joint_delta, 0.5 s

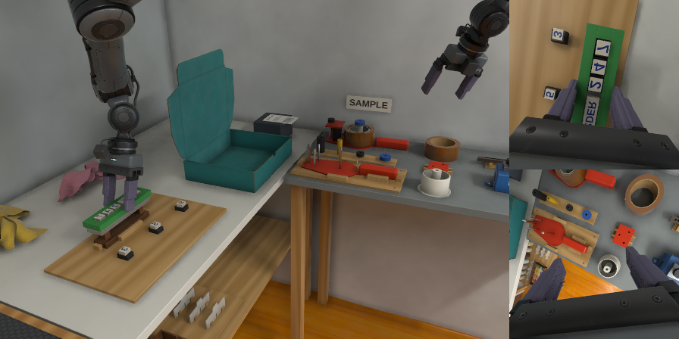R joints 46 27 -49 73 -66 -31 -93, 593 -131 268, 26 31 -91, 36 -91 -21, 94. L joints 2 59 -31 52 -66 -22 50, 177 638 85, -33 6 -94, 21 98 -1, 51. Torso joints 701. Base. Camera -627 100 593, 88 22 -43, 22 -97 -4

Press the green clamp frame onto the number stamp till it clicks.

R500499500499501500500500 L482512508527507504514490 T501
